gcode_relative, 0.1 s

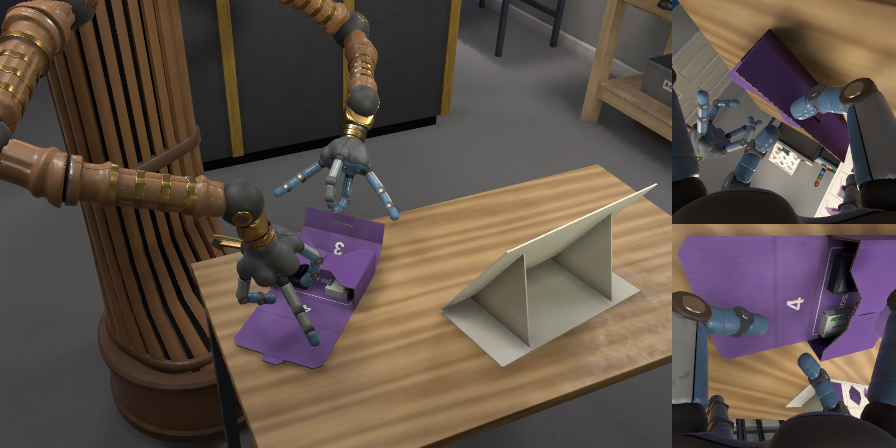R 628 -244 99, 5 34 -94, 51 80 31, 55, tips 0 -36 167, 145 0 159, 0 39 170, -143 0 161. L 542 32 107, 20 -73 -65, -17 63 -76, 26, tips 0 24 164, 146 0 158, 0 -22 162, -146 0 157. Base. Camera 1301 -1022 1010, -47 66 -59, 82 58 0

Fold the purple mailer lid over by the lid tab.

T1 G91 G1 X6.7 Y-13.1 Z-5.6 A-3.3 B1.1 C-6.5 S35.6
T1 M100 (thumb) 0.0 8.0 -6.4
T1 M100 (index) -2.8 0.0 2.7
T1 M100 (middle) 0.0 -12.6 -7.8
T1 M100 (ring) 4.3 0.0 3.0
T2 G91 G1 X2.9 Y9.1 Z-7.9 A-1.1 B-0.3 C0.1 S24.3
